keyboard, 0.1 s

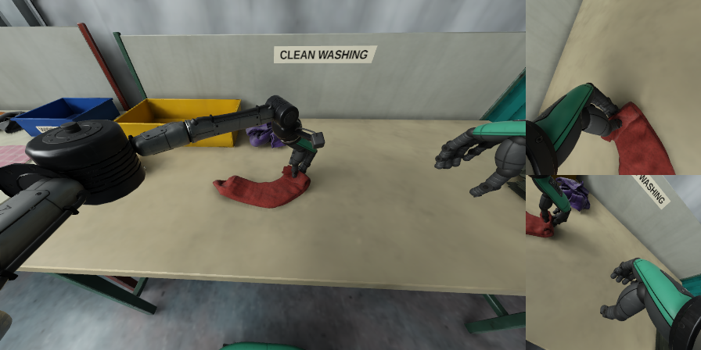R 376 234 245, -1 100 0, -5 0 100, 59, tips 15 10 124, 21 84 126, 4 84 126, -12 85 122, -28 87 109. L 108 369 406, -12 99 -9, -81 -15 -56, 5, tips 15 -32 125, 22 -52 126, 4 -52 127, -13 -47 122, -27 -49 109. Base. Head 3 32. Camera 1235, -1 68 73, 100 1 0

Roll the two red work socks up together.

R> x1 L> d2 r1 w1 i1 l2 x5
